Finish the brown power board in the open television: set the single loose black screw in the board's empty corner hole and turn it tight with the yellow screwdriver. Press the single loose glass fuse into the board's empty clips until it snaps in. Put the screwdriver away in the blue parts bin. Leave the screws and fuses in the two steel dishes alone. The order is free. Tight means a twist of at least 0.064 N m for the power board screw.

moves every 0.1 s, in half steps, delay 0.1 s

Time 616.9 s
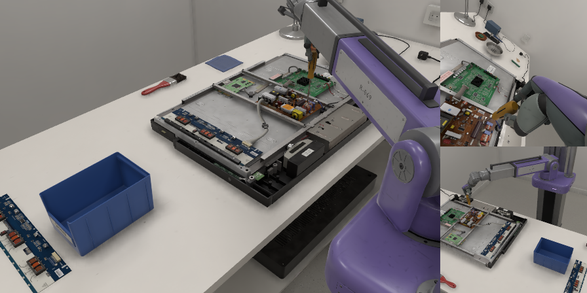C537 R574638558498600499581502558002t516531621i516563622m507532570r492529565l483531557e560590514

hold
hold
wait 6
R502498500
hold
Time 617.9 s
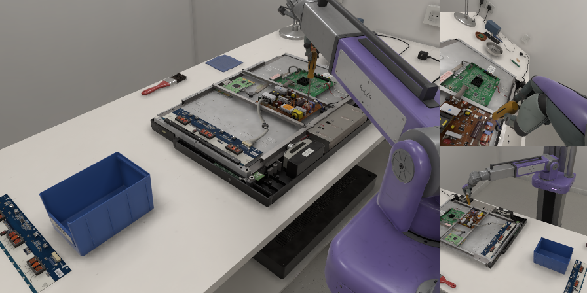C537 R574638558498600499581502558002t516531621i516563622m507532570r492529565l483531557e560590515

R502498500
R502498500
hold
R502498500
R502498502
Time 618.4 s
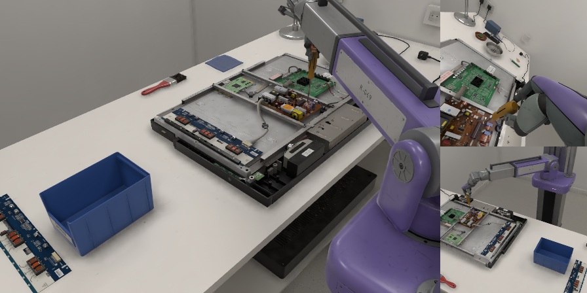C537 R574638558498600499581502558002t516531621i516563622m507532570r492529565l483531557e561590515

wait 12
R502500500
hold
R502498500
hold
R502498500
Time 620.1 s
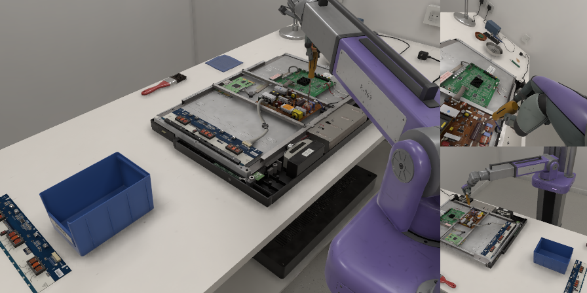C537 R575638559498600499581502558002t516531621i516563622m507532570r492529565l483531557e561590515

hold
R502498500
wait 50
R502498500
hold
hold
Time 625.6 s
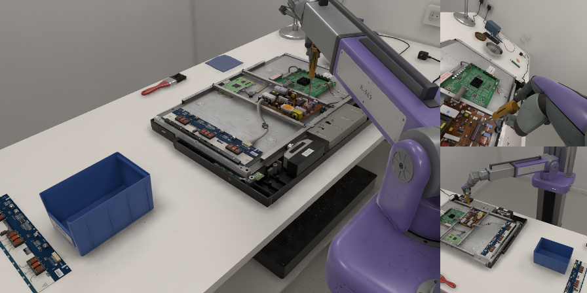C537 R575638559498600499581502558002t516531621i516563622m507532570r492529565l483531557e561590516

hold
R502500500
R502498500
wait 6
R500496498
R500492498
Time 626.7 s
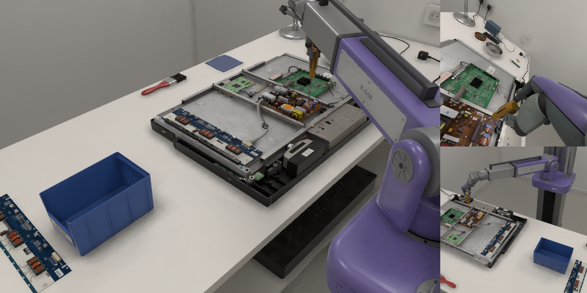C537 R575638559498600499581502558002t516531621i516563622m507532570r492529565l483531557e561590516

R502484498
R503476497
R503472497
R505474497500502502500
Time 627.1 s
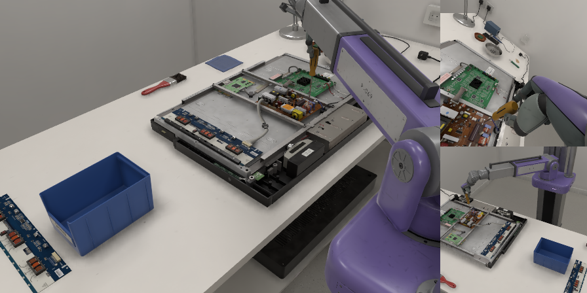C537 R576634559498600499581502558002t516531621i516563622m507532570r492529565l483531557e562586516

R519480494500512508500
R535486493501524516500
R541492491503528522500
R539498490501528522500
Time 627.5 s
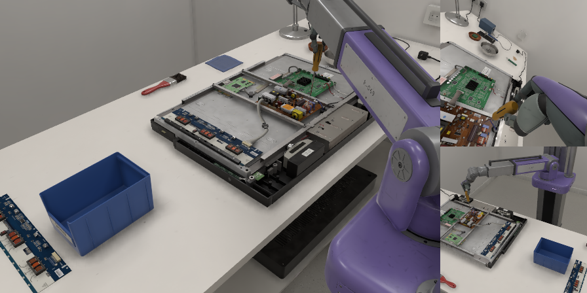C537 R581631558487599501588511547002t516531621i516563622m507532570r492529565l483531557e569583516

R536502488501530522500
R534502485503530522500
R533504483503530522500
R533506483501528522500
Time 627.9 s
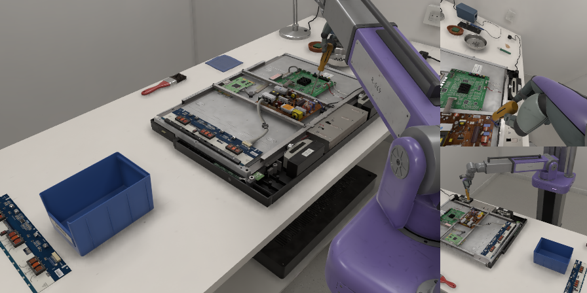C537 R587632556473596507593524529002t516531621i516563622m507532570r492529565l483531557e579582516

R531508481500528520500
R530510479502528520500
R528512478503530522500
R528512476501530522500
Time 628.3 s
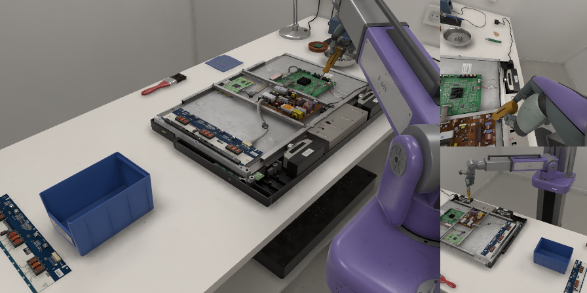C537 R593634552461591515592538510002t516531621i516563622m507532570r492529565l483531557e589583513

R523514475501528522500
R521516473503528522500
R521516473503528522500
R518516472501528522500
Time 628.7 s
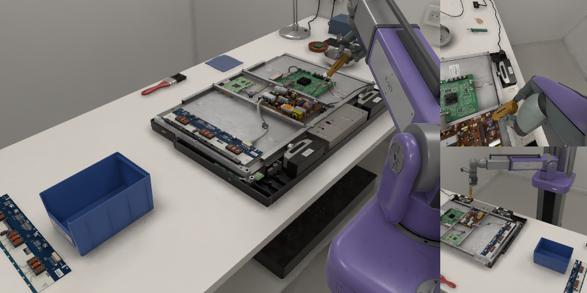C537 R598638547449582527583555489002t516531621i516563622m507532570r492529565l483531557e598586508

R516518470501528522500
R512522471501530522500
R510522471501530522500
R508522470502528520500
